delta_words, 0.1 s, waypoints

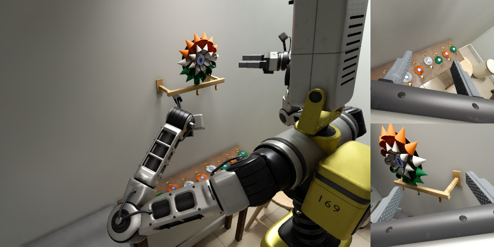R 226 208 844, -94 7 33, 34 2 94, 110. L 21 413 696, 20 57 80, 98 -17 -13, 68. Camera 801, -1 50 87, 100 1 0

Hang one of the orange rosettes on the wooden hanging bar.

R right 0 L left 29 down 101 away 12 tipnear 13 ccw 12 tipleft 4
